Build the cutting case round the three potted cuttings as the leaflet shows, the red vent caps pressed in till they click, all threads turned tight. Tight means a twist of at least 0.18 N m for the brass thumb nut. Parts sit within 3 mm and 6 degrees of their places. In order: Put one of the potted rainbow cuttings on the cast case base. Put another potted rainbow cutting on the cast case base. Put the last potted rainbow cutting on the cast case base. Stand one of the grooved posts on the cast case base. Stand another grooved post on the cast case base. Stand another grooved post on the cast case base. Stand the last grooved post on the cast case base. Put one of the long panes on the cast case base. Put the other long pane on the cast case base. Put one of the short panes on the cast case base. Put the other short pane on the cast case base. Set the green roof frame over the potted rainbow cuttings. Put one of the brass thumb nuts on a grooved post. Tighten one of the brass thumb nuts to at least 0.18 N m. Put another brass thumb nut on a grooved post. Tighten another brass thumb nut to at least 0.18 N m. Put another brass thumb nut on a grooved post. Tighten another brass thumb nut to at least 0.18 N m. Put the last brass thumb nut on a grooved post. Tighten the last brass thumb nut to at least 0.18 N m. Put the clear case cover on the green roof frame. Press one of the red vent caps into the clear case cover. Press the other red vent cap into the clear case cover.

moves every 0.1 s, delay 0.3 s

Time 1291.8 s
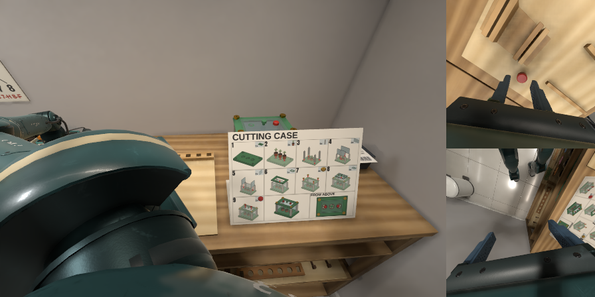C539 R577544250500600500440500580110e603502180 L360624367502600501550500414042e395544306 E553538

L500518500
L500513501
L500507501
L500502500
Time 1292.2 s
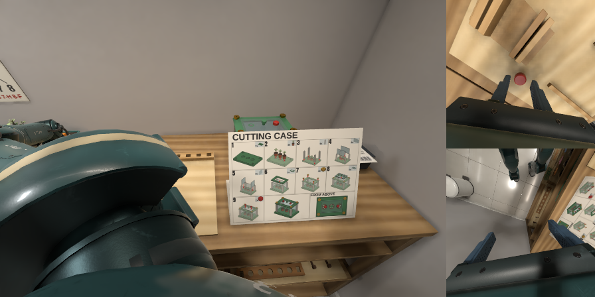C539 R577544250500600500440500580110e603502180 L359631365502600501551500414042e396548306 E553538

hold
L500500500500500500460
L500500500500500500460
L500500500500500500464
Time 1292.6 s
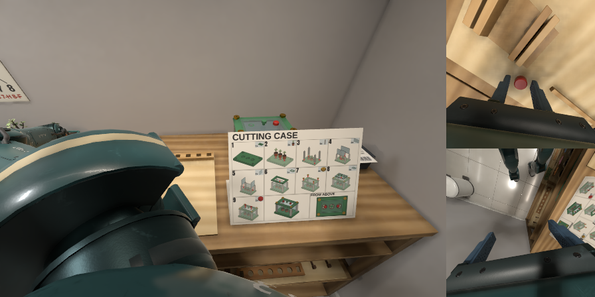C539 R577544250500600500440500580110e603502180 L359633365502600501551500414042e396549307 E553538

hold
hold
hold
hold
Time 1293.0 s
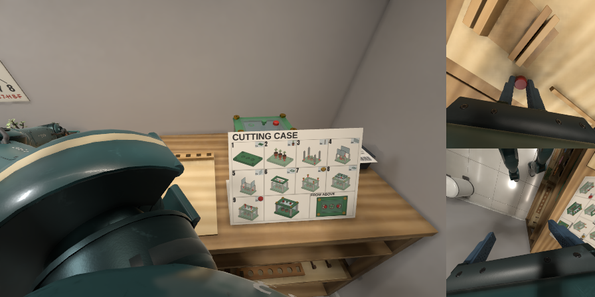C539 R577544250500600500440500580110e603502180 L359633365502600501551500414024e396549307 E553538

hold
hold
hold
L501500499
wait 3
L500490501
L502479501
L508465502
